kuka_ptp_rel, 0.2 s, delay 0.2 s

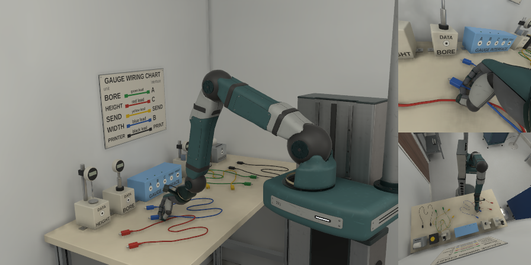R joints 82 58 110 -35 44, 171 -565 -3, 45 -22 -87, -44 -90 0, 3, tips 18 33 107, 18 57 108, 6 43 73. Torso joints 699. Base. Camera 931 569 626, -63 -74 -22, -76 65 -3

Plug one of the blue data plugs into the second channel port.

PTP_REL {A1 0.04, A2 -2.22, A3 1.37, A4 0.74, A5 -0.03}
GRIP(0.0)
SET_middle({middle_x 0.1, middle_y 0.1, middle_z -2.8})
